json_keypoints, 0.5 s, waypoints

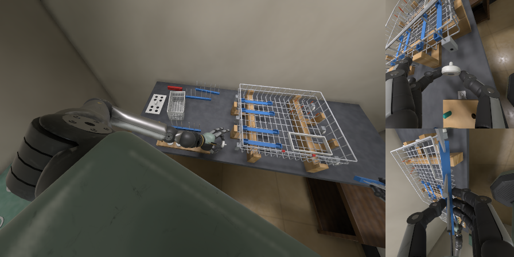R 489 -446 289, 46 46 -76, -78 -20 -60, 9, tips 0 -15 145, 23 12 146, 0 12 146, -23 12 147. L 455 69 84, 58 -56 -59, -79 -22 -57, 33, tips 0 28 145, 23 -79 144, 0 -22 146, -23 -79 144. Base. Camera 112 35 732, 45 29 -85, 54 -84 0
{"right": {"points": [433.7, -501.3, 380.0, 500.5, -443.3, 297.6, 477.7, -449.3, 280.2], "thumb": [0.0, -15.1, 144.5], "index": [23.0, 12.0, 146.1], "middle": [0.0, 11.9, 146.5], "ring": [-23.0, 11.5, 146.5]}, "left": {"points": [385.4, 136.2, 154.4, 434.7, 63.2, 68.8, 476.2, 74.6, 99.0], "thumb": [0.0, 28.1, 145.0], "index": [23.0, -79.2, 144.4], "middle": [0.0, -22.1, 146.2], "ring": [-23.0, -79.2, 144.4]}, "base": [0.0, 0.0, 0.000]}

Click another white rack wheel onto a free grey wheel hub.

{"right": {"points": [433.4, -501.5, 380.1, 496.7, -444.4, 295.0, 481.2, -448.5, 283.1], "thumb": [0.0, -3.4, 139.8], "index": [23.0, 5.3, 143.4], "middle": [0.0, 5.8, 144.4], "ring": [-23.0, 4.7, 143.7]}, "left": {"points": [396.1, 110.8, 148.0, 451.1, 36.8, 68.8, 481.4, 49.1, 87.4], "thumb": [0.0, 24.6, 144.0], "index": [23.0, -83.5, 142.2], "middle": [0.0, -18.1, 145.2], "ring": [-23.0, -83.5, 142.3]}, "base": [-0.1, 0.0, 0.000]}
